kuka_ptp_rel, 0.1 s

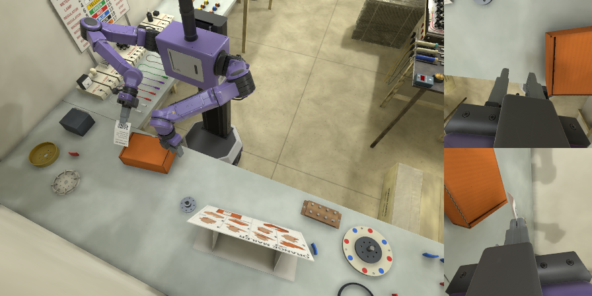R joints 126 47 60 133 -119 -70 22, 533 -96 196, 84 19 -50, 49 11 87, 0. L joints 128 33 53 92 -36 -98 72, 539 197 150, 3 15 -99, -9 -98 -15, 33. Torso joints 712. Base. Camera 930 672 1105, -45 -27 -85, -47 88 -3

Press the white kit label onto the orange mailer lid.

R: PTP_REL {A1 -1.74, A2 -5.54, A3 0.96, A4 -2.89, A5 0.33, A6 -1.72, A7 3.20}
R: GRIP(0.0)
L: PTP_REL {A1 -0.31, A2 -0.33, A3 -0.21, A4 -1.28, A5 1.27, A6 1.80, A7 3.26}
